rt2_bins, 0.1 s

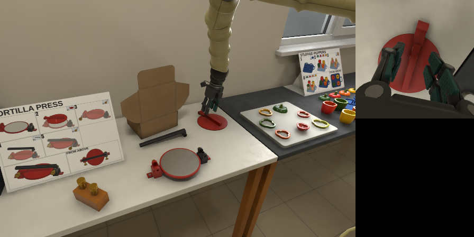R 526 -779 71, 12 -15 -98, -78 -62 0, 49. Base. Camera 637 212 621, 6 -85 -53, -100 -7 0

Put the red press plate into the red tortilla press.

0 128 128 121 128 128 128 157 128 128 128
